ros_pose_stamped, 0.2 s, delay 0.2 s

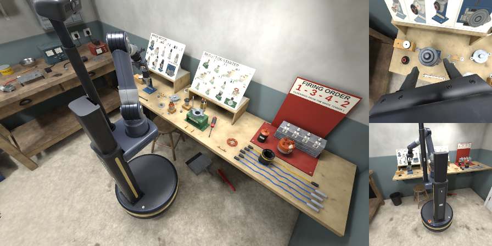R 442 341 1080, 43 21 -88, 44 -90 0, 65. Base. Camera -321 -719 1771, 53 44 -73, 63 -77 0
pose: {position: {x: 0.4422, y: 0.3407, z: 1.0799}, orientation: {x: -0.944, y: -0.218, z: -0.240, w: 0.056}}
gripper: {position: 0.0652}
base: {forward: 0.0000, left: 0.0000, turn_left: 0.000}

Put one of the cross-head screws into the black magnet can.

pose: {position: {x: 0.4338, y: 0.2802, z: 1.0533}, orientation: {x: -0.956, y: -0.249, z: -0.147, w: 0.043}}
gripper: {position: 0.0424}
base: {forward: 0.0000, left: -0.0001, turn_left: 0.000}
